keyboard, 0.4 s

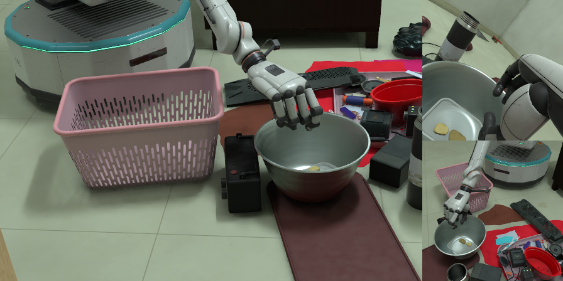R 162 825 1331, 22 93 -28, 59 -35 -73, 20, tips 24 37 155, 24 96 157, 9 62 106, -14 57 94, -30 55 85. Camera 999, -4 53 85, 100 7 0

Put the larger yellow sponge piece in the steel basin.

> a22 r79 w25 z7 thumb -1 -3 -1 index -1 3 0
